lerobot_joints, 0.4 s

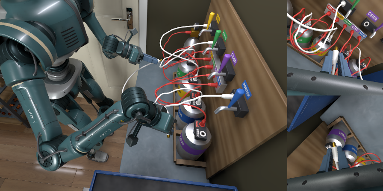R joints 31 43 -8 109 50 -98 -44, 517 -328 347, 49 13 -86, -81 44 -39, 14. L joints 23 0 -56 122 -38 -97 -112, 453 13 368, 92 9 -39, 23 -92 33, 14. Torso joints 465. Base. Camera 454 -582 839, -5 63 -78, 99 10 2
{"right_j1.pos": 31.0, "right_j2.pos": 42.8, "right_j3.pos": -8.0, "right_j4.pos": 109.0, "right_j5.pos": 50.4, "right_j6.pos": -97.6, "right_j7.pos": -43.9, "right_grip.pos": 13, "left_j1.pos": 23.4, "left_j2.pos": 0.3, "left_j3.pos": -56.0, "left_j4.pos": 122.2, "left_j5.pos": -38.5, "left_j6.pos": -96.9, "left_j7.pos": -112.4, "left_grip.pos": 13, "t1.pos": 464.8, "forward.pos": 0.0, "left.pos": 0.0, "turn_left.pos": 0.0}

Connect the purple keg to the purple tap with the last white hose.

{"right_j1.pos": 40.3, "right_j2.pos": 35.1, "right_j3.pos": -7.0, "right_j4.pos": 89.4, "right_j5.pos": 51.8, "right_j6.pos": -89.9, "right_j7.pos": -42.6, "right_grip.pos": 0, "left_j1.pos": 36.4, "left_j2.pos": -5.3, "left_j3.pos": -46.4, "left_j4.pos": 110.3, "left_j5.pos": -20.0, "left_j6.pos": -88.2, "left_j7.pos": -120.6, "left_grip.pos": 0, "t1.pos": 464.8, "forward.pos": -0.1, "left.pos": 0.0, "turn_left.pos": 0.0}
